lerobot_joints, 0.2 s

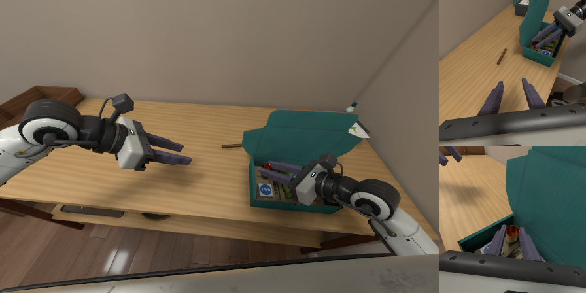R joints -24 38 5 140 -132 55 -10, 403 -191 72, 66 48 -58, 58 -81 0, 35. L joints 49 56 -47 130 -101 67 3, 416 87 161, 28 -61 -74, -88 -47 5, 49. Torso joints 393. Base. Head -4 50. Camera 147 -5 508, 64 -5 -77, -7 -100 0
{"right_j1.pos": -23.9, "right_j2.pos": 37.9, "right_j3.pos": 5.3, "right_j4.pos": 140.5, "right_j5.pos": -132.0, "right_j6.pos": 55.5, "right_j7.pos": -10.3, "right_grip.pos": 27, "left_j1.pos": 49.1, "left_j2.pos": 56.1, "left_j3.pos": -46.5, "left_j4.pos": 130.3, "left_j5.pos": -101.1, "left_j6.pos": 67.1, "left_j7.pos": 2.7, "left_grip.pos": 39, "t1.pos": 393.3, "forward.pos": 0.0, "left.pos": 0.0, "turn_left.pos": 0.0, "pan.pos": -4.1, "tilt.pos": 50.0}

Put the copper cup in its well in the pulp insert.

{"right_j1.pos": -24.8, "right_j2.pos": 36.5, "right_j3.pos": 3.6, "right_j4.pos": 138.2, "right_j5.pos": -133.0, "right_j6.pos": 52.3, "right_j7.pos": -12.7, "right_grip.pos": 23, "left_j1.pos": 49.1, "left_j2.pos": 56.1, "left_j3.pos": -46.5, "left_j4.pos": 130.3, "left_j5.pos": -101.1, "left_j6.pos": 67.1, "left_j7.pos": 2.7, "left_grip.pos": 39, "t1.pos": 393.2, "forward.pos": -0.1, "left.pos": 0.0, "turn_left.pos": 0.0, "pan.pos": -4.1, "tilt.pos": 50.0}
